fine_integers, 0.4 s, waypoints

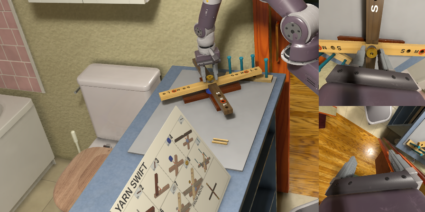R 319 -145 311, 0 0 -100, 0 100 0, 94. L 427 383 97, 0 0 -100, 20 98 0, 39. Base. Camera -1062 898 1078, 81 -15 -57, -29 -94 -16
31851,-14522,31088,1,-31397,25,9400,42676,38276,9680,3127,31247,42,3867,0,0,0

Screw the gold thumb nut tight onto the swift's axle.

31829,-14529,31087,1,-31404,18,9400,42615,38303,9715,-10506,29629,43,3867,9,2,-1
